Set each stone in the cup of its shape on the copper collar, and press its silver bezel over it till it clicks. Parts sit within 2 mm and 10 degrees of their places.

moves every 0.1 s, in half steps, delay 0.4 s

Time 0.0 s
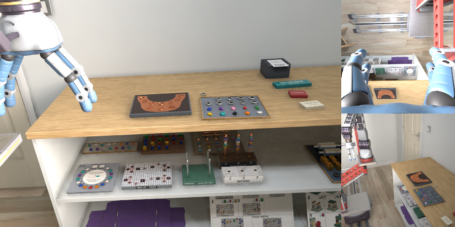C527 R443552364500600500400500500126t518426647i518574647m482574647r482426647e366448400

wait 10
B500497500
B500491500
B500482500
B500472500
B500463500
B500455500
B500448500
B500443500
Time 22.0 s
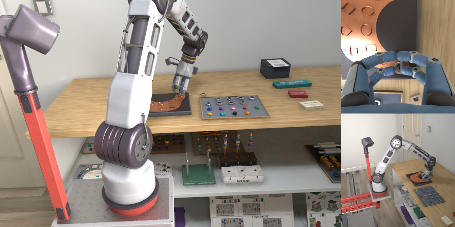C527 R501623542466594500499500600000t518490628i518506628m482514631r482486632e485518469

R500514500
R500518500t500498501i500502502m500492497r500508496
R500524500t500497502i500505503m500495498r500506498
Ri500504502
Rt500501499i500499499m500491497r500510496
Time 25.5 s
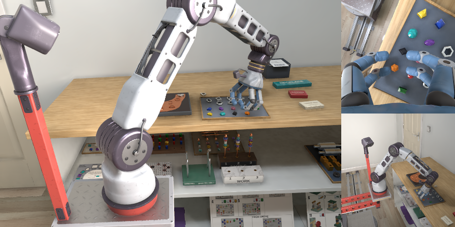C527 R564626497469594485455500589031t518476631i518523631m482524631r482476630e514525458

hold
R500502500500498500500t500503500i500498500m500498500r500502500
R500510500t500506500i500495500m500495500r500505500
R500518502500496500500t500509500i500492500m500491500r500508500
R502514501t500510500i500490500m500489500r500510500
Rt500498499i500498499m500498499r500502499
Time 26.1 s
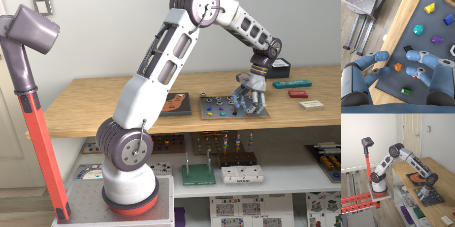C527 R565628497470594484455500589031t518476631i518523631m482524631r482476630e515526458

Rt500500498i500496497m500496497r500504497
Rt500498500i500498500m500499500r500500501
Rt500503501i500496501m500501501r500499501
Rt500504501
Rt500501500i500501500m500499500r500501500
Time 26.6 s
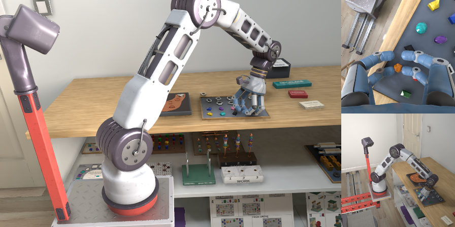C527 R565630497470594484453500588015t518484630i518515629m482515630r482485629e516527459

R500496500t500501498i500498498m500495498r500505498
R500484500t500501500i500499500m500498500r500502500
R493472504t500499500i500500501r500501500
R470462513500494500500t500501500i500498500m500497499r500503499
R446458525500486500500t500503498i500495497m500493496r500507496
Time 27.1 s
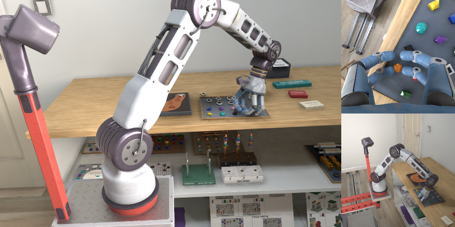C527 R565630497470594484453500588009t518487630i518512630m482514630r482485630e516527459

R424462536500480500500t500505498i500493496m500492496r500508496
R409472542500478500500i500495497
R404484545500478500500
R404496545500476502500
R404500545500476502500
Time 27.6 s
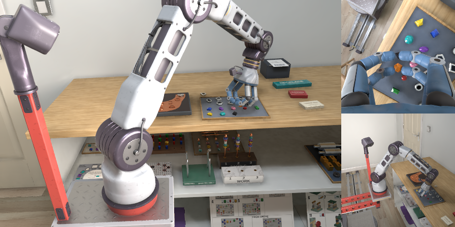C527 R555620502472594481445500583001t518490629i518507628m482514631r482485630e507521459

R404500545500478502500
R404500545500478502500
R404500547500476502500
R404500545500476500500
R410504544500478500500
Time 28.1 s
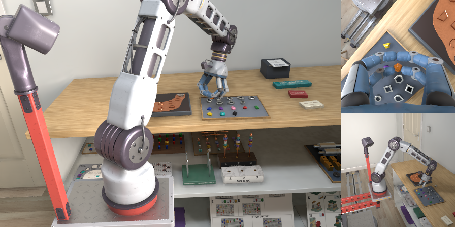C527 R528618515477594475428500569000t518491628i518505627m482514631r482485630e493517463

R424518536502482501500
R443530528502486501500
R467530516500492502500
R485524508
hold
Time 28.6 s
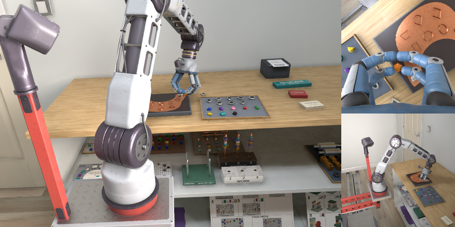C527 R504620527482594471415500552000t518491628i518505627m482514631r482485630e482517469

hold
hold
R500500500
hold
hold
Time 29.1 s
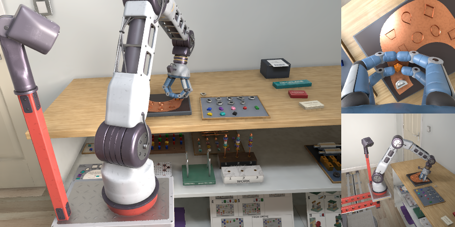C527 R499625529483594470413500549000t518491628i518505627m482514631r482485630e481518472

R500502498500500502500
R500504498
R500504500
R500504500
R500504500
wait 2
R500502500
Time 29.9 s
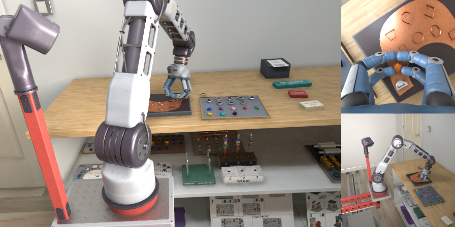C527 R499626529482594471413499549000t518491628i518505627m482514631r482485630e481518472

R500504500t500498500i500502501m500495497r500505497
R500502500t500490502i500511503m500503499r500497499
R500498500t500484503i500520504m500511500r500489500
R500488500t500485503i500519503m500513501r500487501
R506476499500498500500r500490501
